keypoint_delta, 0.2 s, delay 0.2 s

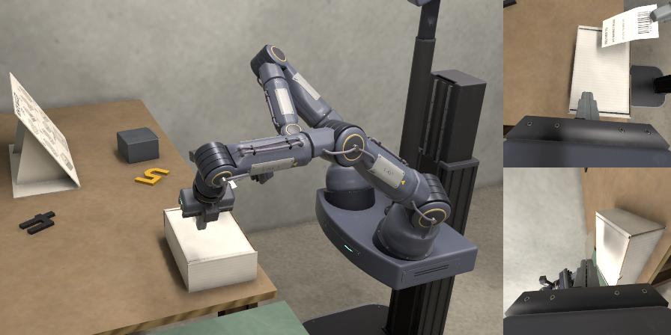R -38 680 1351, -73 25 -64, 25 96 9, 0. L -98 690 1141, -16 88 44, 94 0 34, 0. Base. Camera 844, 1 43 90, 100 -2 0

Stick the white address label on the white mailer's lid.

R503511416499500503499500503 L500500501 B500500500
